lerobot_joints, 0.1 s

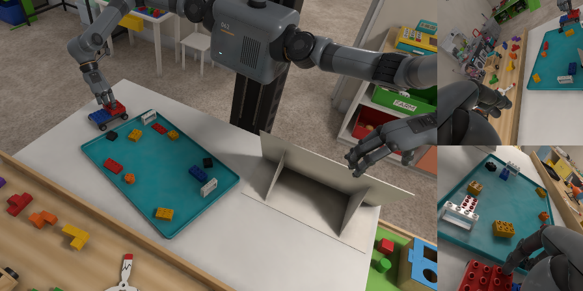R joints 21 89 -30 107 120 -60 -57, 484 -342 837, -5 1 -100, 33 94 -1, 20, tips 15 22 123, 26 72 124, 6 45 64, -14 43 56. L joints 41 98 -7 67 122 -104 -51, 461 560 1161, 0 0 -100, -62 78 0, 96, tips 17 13 122, 29 -106 123, 6 -107 125, -18 -107 121. Torso joints 578. Base. Camera 1008 502 1607, -59 -36 -72, -59 80 8
{"right_j1.pos": 21.2, "right_j2.pos": 89.1, "right_j3.pos": -29.7, "right_j4.pos": 107.0, "right_j5.pos": 119.9, "right_j6.pos": -60.0, "right_j7.pos": -57.1, "right_grip.pos": 21, "right_thumb_x.pos": 15.2, "right_thumb_y.pos": 21.8, "right_thumb_z.pos": 122.9, "right_index_x.pos": 25.8, "right_index_y.pos": 71.7, "right_index_z.pos": 124.4, "right_middle_x.pos": 5.6, "right_middle_y.pos": 45.0, "right_middle_z.pos": 63.9, "right_ring_x.pos": -13.5, "right_ring_y.pos": 42.6, "right_ring_z.pos": 56.5, "left_j1.pos": 41.4, "left_j2.pos": 98.4, "left_j3.pos": -7.2, "left_j4.pos": 67.4, "left_j5.pos": 122.0, "left_j6.pos": -104.4, "left_j7.pos": -50.9, "left_grip.pos": 100, "left_thumb_x.pos": 16.9, "left_thumb_y.pos": 12.7, "left_thumb_z.pos": 122.0, "left_index_x.pos": 29.1, "left_index_y.pos": -106.0, "left_index_z.pos": 123.5, "left_middle_x.pos": 5.6, "left_middle_y.pos": -106.9, "left_middle_z.pos": 124.6, "left_ring_x.pos": -18.0, "left_ring_y.pos": -107.0, "left_ring_z.pos": 121.0, "t1.pos": 577.7, "forward.pos": 0.0, "left.pos": 0.0, "turn_left.pos": 0.0}

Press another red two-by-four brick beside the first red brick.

{"right_j1.pos": 21.0, "right_j2.pos": 89.0, "right_j3.pos": -29.8, "right_j4.pos": 107.0, "right_j5.pos": 119.8, "right_j6.pos": -59.7, "right_j7.pos": -57.3, "right_grip.pos": 5, "right_thumb_x.pos": 18.0, "right_thumb_y.pos": 35.5, "right_thumb_z.pos": 120.1, "right_index_x.pos": 24.8, "right_index_y.pos": 58.8, "right_index_z.pos": 121.3, "right_middle_x.pos": 5.6, "right_middle_y.pos": 44.6, "right_middle_z.pos": 64.1, "right_ring_x.pos": -13.4, "right_ring_y.pos": 42.8, "right_ring_z.pos": 57.1, "left_j1.pos": 41.3, "left_j2.pos": 98.4, "left_j3.pos": -7.2, "left_j4.pos": 67.4, "left_j5.pos": 122.1, "left_j6.pos": -104.3, "left_j7.pos": -50.9, "left_grip.pos": 100, "left_thumb_x.pos": 16.9, "left_thumb_y.pos": 12.7, "left_thumb_z.pos": 122.0, "left_index_x.pos": 29.1, "left_index_y.pos": -106.0, "left_index_z.pos": 123.5, "left_middle_x.pos": 5.6, "left_middle_y.pos": -106.9, "left_middle_z.pos": 124.6, "left_ring_x.pos": -18.0, "left_ring_y.pos": -107.0, "left_ring_z.pos": 121.0, "t1.pos": 577.7, "forward.pos": 0.0, "left.pos": 0.0, "turn_left.pos": 0.0}
